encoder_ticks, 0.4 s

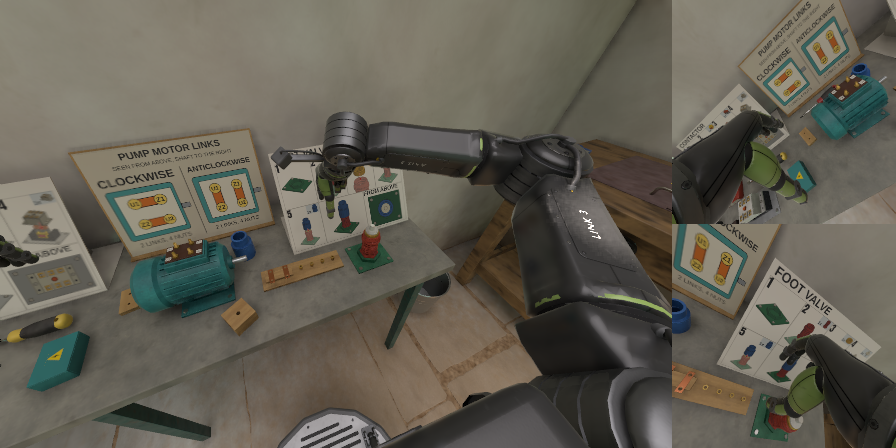R joints 100 40 -88 107 -115 85 -107, 524 -142 203, -1 -1 -100, 99 -10 -1, 61, tips 15 9 125, 24 85 126, 6 85 125, -10 40 66, -22 40 59. L joints 3 100 18 121 89 -72 36, 407 372 260, 0 0 -100, -100 0 0, 96, tips 15 12 123, 21 -106 124, 4 -106 125, -13 -107 122, -28 -104 102. Torso joints 364. Base. Head -18 43. Camera 101 -25 539, 70 -23 -68, -31 -95 0
3190,2505,1041,3270,739,3016,835,61,15,9,125,24,85,126,6,85,125,-10,40,66,-22,40,59,2086,3191,2251,3421,3064,1233,2452,96,15,12,123,21,-106,124,4,-106,125,-13,-107,122,-28,-104,102,364,0,0,2048,1841,2533

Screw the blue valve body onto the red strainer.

3161,2358,1051,3133,753,2916,695,61,15,9,125,24,85,126,6,84,125,-10,40,66,-22,40,59,2087,3190,2251,3422,3064,1232,2452,96,15,12,123,21,-106,124,4,-106,125,-13,-107,122,-28,-104,102,364,0,0,2048,1842,2533
